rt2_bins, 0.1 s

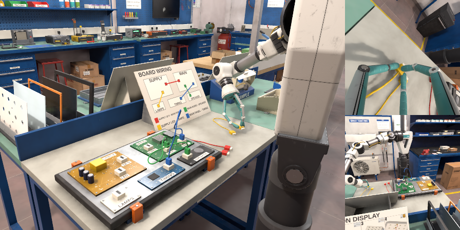R 224 -581 888, -51 46 -73, 31 89 34, 11, tips 0 -16 199, 2 1 195, -13 11 199. Base. Camera 36 580 1377, 39 -84 -37, -90 -43 2

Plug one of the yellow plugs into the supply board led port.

0 128 129 134 123 123 131 255 128 130 127 126 127 127 130 126 126 128 128 128
